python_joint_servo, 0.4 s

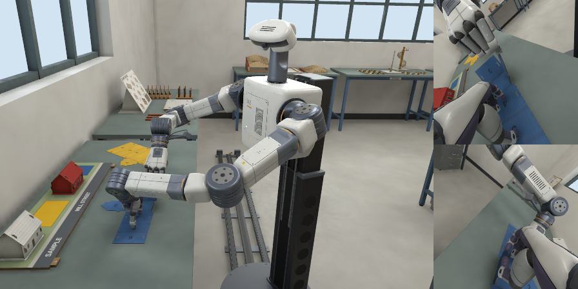R joints 56 43 -65 115 68 -61 -1, 474 -55 94, 3 4 -100, 41 91 4, 4, tips 17 33 104, 18 62 108, 6 43 74, -10 40 66, -21 39 60. L joints 66 13 -72 55 101 -77 -81, 580 10 15, 1 0 -100, 40 92 0, 48, tips 13 -3 123, 14 -88 124, 6 -44 74, -10 -40 66, -21 -39 60. Torso joints 691. Base. Camera 721 1020 673, -37 -86 -36, -92 39 2
right.servo_j([0.984, 0.744, -1.141, 2.005, 1.194, -1.060, -0.018])
right.gripper.move(0.004)
right.move_thumb(0.017, 0.033, 0.104)
right.move_index(0.018, 0.062, 0.108)
right.move_middle(0.006, 0.043, 0.074)
right.move_ring(-0.010, 0.040, 0.066)
right.move_little(-0.021, 0.039, 0.060)
left.servo_j([1.148, 0.232, -1.255, 0.954, 1.757, -1.351, -1.406])
left.gripper.move(0.048)
left.move_thumb(0.013, -0.003, 0.123)
left.move_index(0.014, -0.088, 0.124)
left.move_middle(0.006, -0.044, 0.074)
left.move_ring(-0.010, -0.040, 0.066)
left.move_little(-0.021, -0.039, 0.060)
torso.move(0.691)
base.move(0.000, 0.000, 0.000)

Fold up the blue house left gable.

right.servo_j([1.037, 0.718, -1.138, 1.761, 1.355, -1.033, -0.251])
right.gripper.move(0.001)
right.move_thumb(0.014, 0.035, 0.106)
right.move_index(0.018, 0.061, 0.108)
right.move_ring(-0.010, 0.040, 0.067)
right.move_little(-0.020, 0.039, 0.059)
left.servo_j([1.139, 0.222, -1.260, 0.928, 1.756, -1.354, -1.426])
left.gripper.move(0.045)
left.move_thumb(0.013, -0.006, 0.123)
left.move_index(0.017, -0.088, 0.124)
left.move_little(-0.022, -0.039, 0.059)
torso.move(0.689)
base.move(0.000, 0.000, 0.001)
